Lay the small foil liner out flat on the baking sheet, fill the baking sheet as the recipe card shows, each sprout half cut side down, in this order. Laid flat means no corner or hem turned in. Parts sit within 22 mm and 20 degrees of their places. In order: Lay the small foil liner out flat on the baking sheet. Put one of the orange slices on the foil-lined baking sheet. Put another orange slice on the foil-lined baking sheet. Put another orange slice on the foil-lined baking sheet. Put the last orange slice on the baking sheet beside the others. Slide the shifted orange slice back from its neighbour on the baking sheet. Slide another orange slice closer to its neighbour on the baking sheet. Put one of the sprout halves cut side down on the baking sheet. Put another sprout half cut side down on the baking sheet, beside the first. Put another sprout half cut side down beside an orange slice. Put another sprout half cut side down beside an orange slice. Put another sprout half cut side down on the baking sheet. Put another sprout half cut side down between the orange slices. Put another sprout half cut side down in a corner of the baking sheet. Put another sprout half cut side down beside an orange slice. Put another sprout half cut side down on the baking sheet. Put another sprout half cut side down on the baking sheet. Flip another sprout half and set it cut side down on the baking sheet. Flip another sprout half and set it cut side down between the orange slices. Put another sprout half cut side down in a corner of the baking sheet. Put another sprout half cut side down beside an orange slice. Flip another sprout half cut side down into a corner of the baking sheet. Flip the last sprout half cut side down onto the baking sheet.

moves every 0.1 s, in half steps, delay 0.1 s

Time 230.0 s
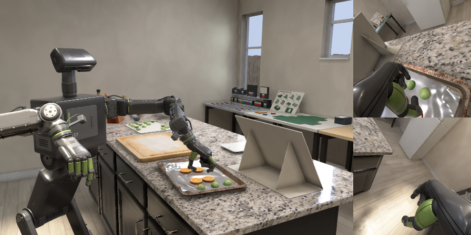C510 R427589476500600500583500445030t515515625i515578625m507544574r491541566l479539560e333552467 L526614555500600500405500531026t516482607i516424608m506457574r491460566l479461560e494556639

L501474502
L499488502
hold
hold
hold
B499501500
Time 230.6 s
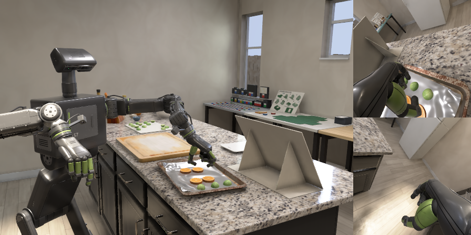C510 R427590476500600500583500445030t515515625i515578625m507544574r491541566l479539560e333552467 L526609555500600500405500531026t516482607i516424608m506457574r491460566l479461560e494553640

B494503500
B488506500
B481510500
B474514500
B467518500
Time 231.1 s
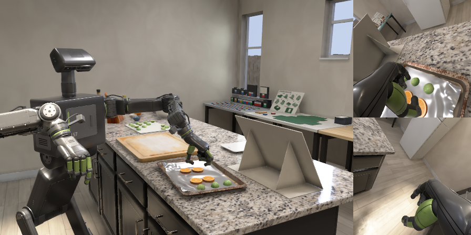C510 R423590483500600500583500445030t515515625i515578625m507544574r491541566l479539560e328552475 L522609562500600500405500531026t516482607i516424608m506457574r491460566l479461560e490553648

B461521500
B456524500
B452526500
B447528499
B444530499
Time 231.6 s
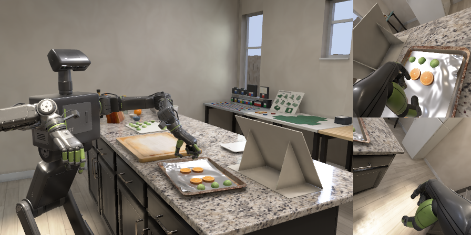C510 R411590505500600500583500445030t515515625i515578625m507544574r491541566l479539560e318552493 L510609584500600500405500531026t516482607i516424608m506457574r491460566l479461560e480553666

B442532500
B440533500
B438533500
B436534500
B436534500
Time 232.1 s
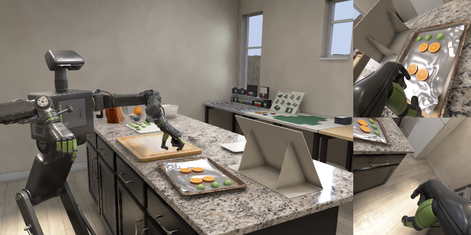C510 R393590537500600500583500445030t515515625i515578625m507544574r491541566l479539560e301552525 L493609616500600500405500531026t516482607i516424608m506457574r491460566l479461560e463553698

B437534499
L499496504 B440532499
B442531500
B446529500
B449527500
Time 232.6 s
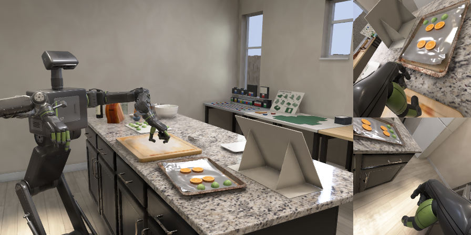C510 R375589571500600500583500445030t515515625i515578625m507544574r491541566l479539560e283552559 L475609649500600500405500531026t516482607i516424608m506457574r491460566l479461560e445553731

B453525500
B458523500
B464520500
B471516500
B477512500
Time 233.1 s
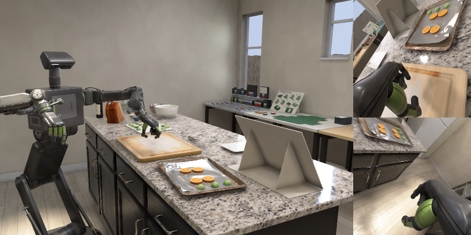C510 R362589595500600500583499445030t515515625i515578625m507544574r491541566l479539560e269552586 L462609674500600500405500531026t516482607i516424608m506457574r491460566l479461560e430554758

B484509500
B490505500
hold
hold
hold
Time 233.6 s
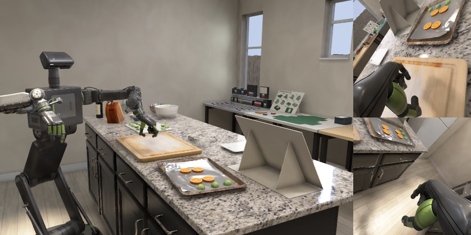C510 R360589600500600500583500445030t515515625i515578625m507544574r491541566l479539560e266552591 L459609678500600500405500531026t516482607i516424608m506457574r491460566l479461560e427554763

hold
hold
hold
hold
hold
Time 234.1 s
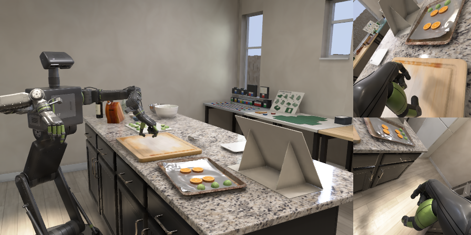C510 R360589600500600500583500445030t515515625i515578625m507544574r491541566l479539560e266552591 L459609678500600500405500531026t516482607i516424608m506457574r491460566l479461560e427553763

hold
hold
L496498528t500502500i499498499
L492500560
L492502596i500499500
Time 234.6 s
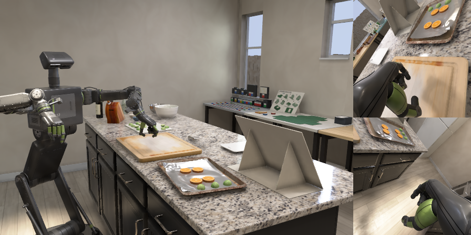C510 R360590599500600500583500445030t515515625i515578625m507544574r491541566l479539560e266552591 L459609684500600500405500531028t516483607i516423607m506457574r491460566l479461560e427554769

L488506620
L488506632
L487506637e448502625
L485506637
L484506635
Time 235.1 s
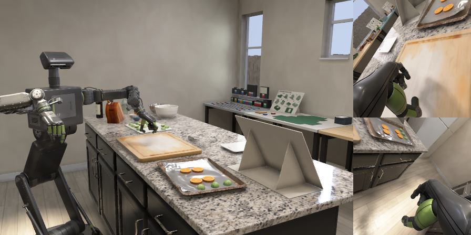C510 R360590600500600500583500445030t515515625i515578625m507544574r491541566l479539560e266552591 L456611715500600500405500531029t516484607i516423608m506457574r491460566l479461560e418555795

L486506635
L486506635
R498498501 L486506635
L484506635
L484506633
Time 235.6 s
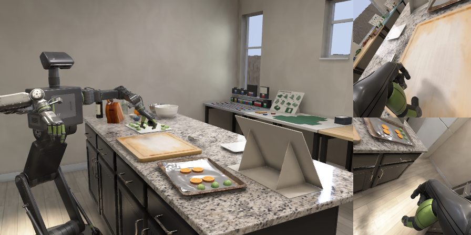C510 R360589600500600500583500445030t515515625i515578625m507544574r491541566l479539560e266553591 L451613755500600500405500531029t516484607i516423608m506457574r491460566l479461560e387559828

L484506635e387510549
L486504635500502500500e392512537
L486504633e401508526
L486506633e415506516
L486506635
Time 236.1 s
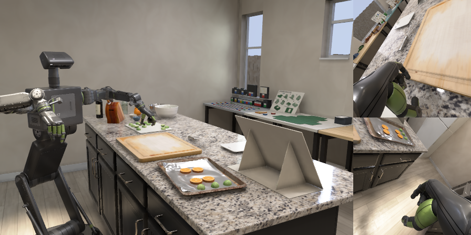C510 R360589600500600500583500445030t515515625i515578625m507544574r491541566l479539560e266552591 L448615788500600499405500532029t516484607i516423608m506457574r491460566l479461560e363561836

L486506635
L486506633e449514502
L485504631
L487504630
L488506632500502500500
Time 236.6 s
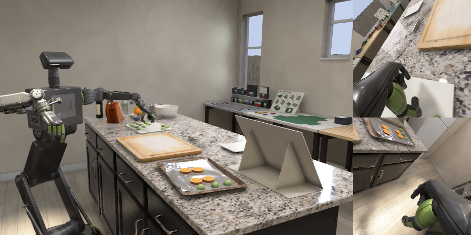C510 R360589600500600500583500445030t515515625i515578625m507544574r491541566l479539560e266552591 L444617824500600499405500531029t516484607i516423608m506457574r491460566l479461560e347564837

L488506632
L488506632
L487506629502500499500
L488506618
L491508600502500499500
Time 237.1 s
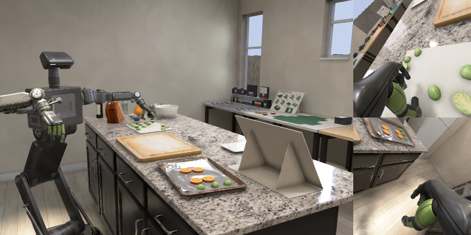C510 R360589600500600500583500445030t515515625i515578625m507544574r491541566l479539560e266552591 L440619860500600499405500532029t516484607i516423608m506457574r491460566l479461560e351568837

L495512570
L496516538
L496510516
hold
hold
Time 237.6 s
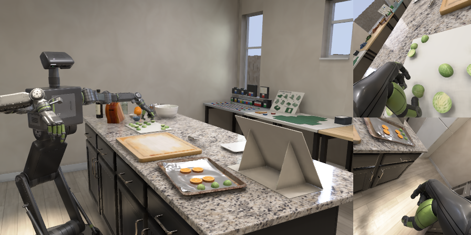C510 R360589600500600500583500445030t515515625i515578625m507544574r491541566l479539560e266552591 L438622874500600499405500532029t516484607i516423608m506457574r491460566l479461560e361569836

L500498500
hold
hold
hold
hold
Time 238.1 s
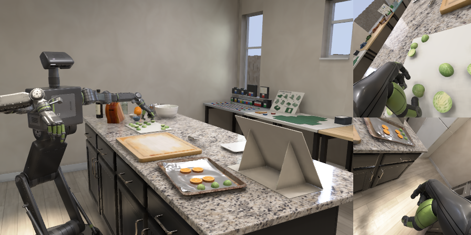C510 R360589600500600500583500445030t515515625i515578625m507544574r491541566l479539560e266552591 L439622874500600500405500532029t516484607i516423608m506457574r491460566l479461560e362569836

L499496496
L498496494
hold
hold
L504510499
L507524502
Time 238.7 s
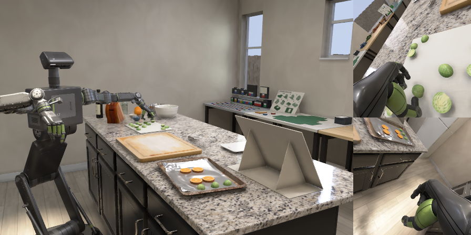C510 R360589600500600500583500445030t515515625i515578625m507544574r491541566l479539560e266552591 L438622874500600500405500532029t516484607i516423608m506457574r491460566l479461560e361569836

L507534502
L502538501
L500532500
L499520498
L499508498
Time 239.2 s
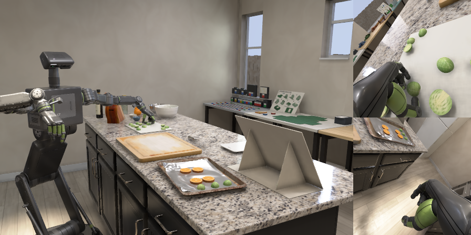C510 R360589600500600500583500445030t515515625i515578625m507544574r491541566l479539560e266552591 L440631875500600500405500532029t516484607i516423608m506457574r491460566l479461560e365573834

Lt501495500i501506500
Lt502488500i501512500
Li501512500
Lt501491500i501512500
L496504499500500500500t500502500i500501500
